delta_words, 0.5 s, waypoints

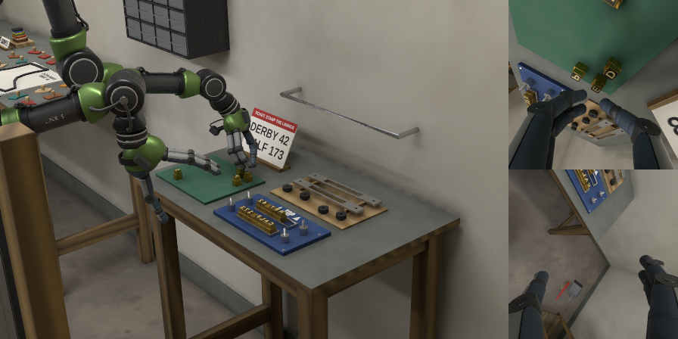R -161 659 1375, 67 74 6, 74 -67 7, 126, tips 0 -75 146, 12 74 147, -12 74 147. L -50 832 1905, 26 86 -43, 52 25 82, 17, tips 0 18 145, 12 -17 146, -12 -16 146. Base. Camera 888, -2 41 91, 100 4 0

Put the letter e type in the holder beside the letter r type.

R right 0i500500500m500500500 L right 1 down 17 near 1 close 1t500499500i500501500m500502500 B500500500
